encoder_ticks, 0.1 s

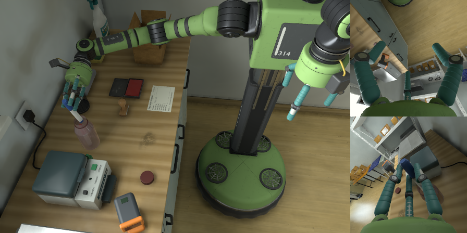R joints 141 127 -116 59 -46 63 -80, 316 -721 248, 98 2 -19, 0 -100 -6, 29. L joints 126 2 -89 72 -56 102 -105, 410 -61 464, 0 0 -100, 0 100 0, 102. Torso joints 835. Camera 849 -281 965, -59 -10 -80, -13 99 -2
3657,3498,731,2720,1520,2763,1135,29,3482,2066,1031,2871,1414,3204,849,102,835

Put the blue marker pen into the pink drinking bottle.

3702,3519,686,2680,1520,2776,1078,12,3481,2066,1031,2870,1414,3204,849,102,835
